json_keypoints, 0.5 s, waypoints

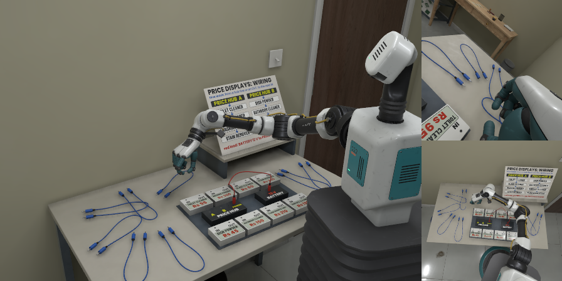R 485 -453 134, 13 18 -98, 79 58 21, 10, tips 18 30 107, 18 65 108, 6 44 74, -10 40 66, -21 39 60. Base. Camera 719 861 899, -22 -88 -42, -97 24 2
{"arm": {"points": [470.2, -474.6, 251.5, 473.6, -461.4, 131.3, 497.0, -444.3, 137.5], "thumb": [17.8, 29.6, 106.6], "index": [17.5, 64.7, 107.6], "middle": [6.2, 43.8, 73.9], "ring": [-9.7, 40.1, 66.2], "little": [-21.4, 38.9, 59.5]}, "base": [0.0, 0.0, 0.000]}

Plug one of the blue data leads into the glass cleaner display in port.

{"arm": {"points": [499.3, -546.6, 227.0, 499.4, -514.0, 110.5, 529.6, -512.2, 115.1], "thumb": [17.7, 29.7, 106.7], "index": [17.0, 64.6, 107.4], "middle": [6.0, 43.9, 74.8], "ring": [-9.7, 40.1, 66.3], "little": [-20.9, 38.8, 58.7]}}
